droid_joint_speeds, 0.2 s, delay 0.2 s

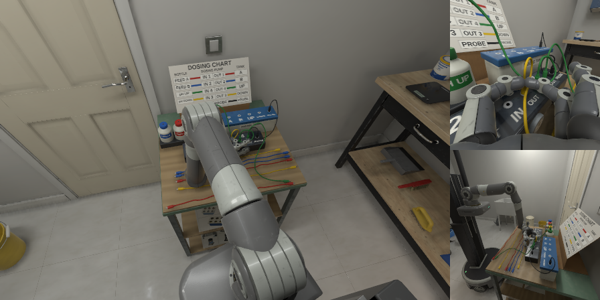R joints 5 76 5 96 94 -110 117, 662 -255 854, 46 -89 0, -89 -46 0, 0, tips 0 -12 160, 30 94 176, 0 8 163, -30 94 177. Torso joints 801. Base. Head -28 50. Camera 9 120 1665, 57 -29 -77, -46 -89 0

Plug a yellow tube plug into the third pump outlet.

[-0.01, 0.00, 0.00, 0.01, 0.01, -0.01, 0.00, 1.00, 0.000, -0.100, 0.050, 0.000, 0.087, -0.051, 0.000, 0.145, 0.075, 0.000, 0.097, -0.056, 0.000, 0.000, 0.000, 0.00, 0.00, 0.00]
